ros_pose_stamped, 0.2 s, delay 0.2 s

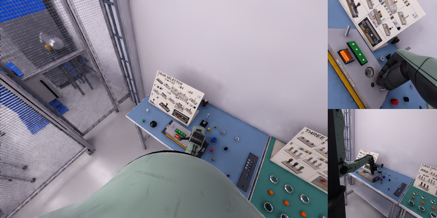R 504 -174 912, -7 -15 -99, 98 -20 -4, 3, tips 20 39 149, 22 67 150, 8 54 76, -14 51 67. Base. Camera 102 8 1813, 58 6 -81, 11 -99 0
pose: {position: {x: 0.5044, y: -0.1743, z: 0.9123}, orientation: {x: 0.772, y: 0.630, z: -0.075, w: 0.035}}
gripper: {position: 0.0026}
thumb: {thumb_x: 0.0196, thumb_y: 0.0388, thumb_z: 0.1489}
index: {index_x: 0.0218, index_y: 0.0671, index_z: 0.1499}
middle: {middle_x: 0.0084, middle_y: 0.0538, middle_z: 0.0757}
ring: {ring_x: -0.0135, ring_y: 0.0513, ring_z: 0.0672}
base: {forward: 0.0000, left: 0.0000, turn_left: 0.000}

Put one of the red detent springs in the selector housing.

pose: {position: {x: 0.5044, y: -0.1743, z: 0.9113}, orientation: {x: 0.772, y: 0.630, z: -0.075, w: 0.034}}
gripper: {position: 0.0139}
thumb: {thumb_x: 0.0201, thumb_y: 0.0314, thumb_z: 0.1480}
index: {index_x: 0.0199, index_y: 0.0805, index_z: 0.1497}
middle: {middle_x: 0.0084, middle_y: 0.0538, middle_z: 0.0777}
ring: {ring_x: -0.0135, ring_y: 0.0493, ring_z: 0.0732}
base: {forward: 0.0001, left: 0.0000, turn_left: 0.000}
